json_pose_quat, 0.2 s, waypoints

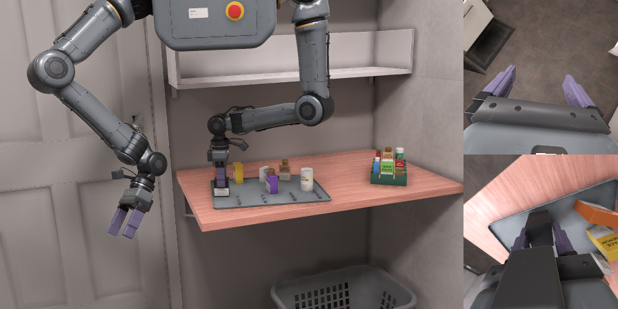R 204 33 57, 0 1 -100, 100 -1 0, 49. L -204 271 53, -59 33 -74, 70 67 -26, 94. Base. Camera -1241 -125 536, 96 8 -25, 7 -100 -4
{"right": {"position": [0.204, 0.033, 0.057], "rotation": [0.004, -0.709, -0.705, -0.001], "gripper": 0.049}, "left": {"position": [-0.204, 0.271, 0.053], "rotation": [0.362, -0.406, -0.839, -0.023], "gripper": 0.094}, "base": [0.000, 0.000, 0.000]}

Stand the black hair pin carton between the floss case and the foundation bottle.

{"right": {"gripper": 0.046}}
